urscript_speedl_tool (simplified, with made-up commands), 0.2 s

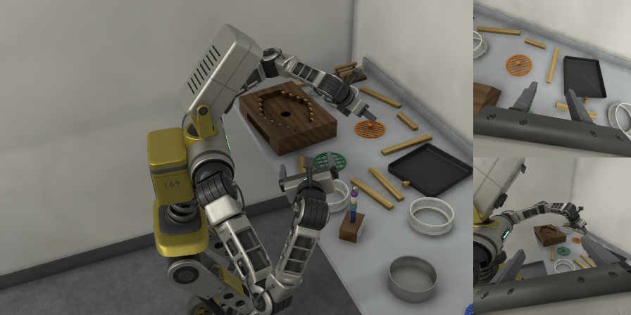R 106 830 1037, 4 12 99, 97 -26 0, 110. L 344 968 1450, 62 73 30, 43 0 -90, 57. Base. Camera 1174, -5 61 79, 100 8 0

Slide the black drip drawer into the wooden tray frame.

right: speedl(in_tool([0.000, 0.000, 0.000, 0.00, 0.00, 0.00]), a=5)
right: rq_move(0)
left: speedl(in_tool([-0.013, 0.184, 0.142, 0.24, 0.04, -0.23]), a=5)
left: rq_move(181)
set_base([0.000, 0.000, 0.00])
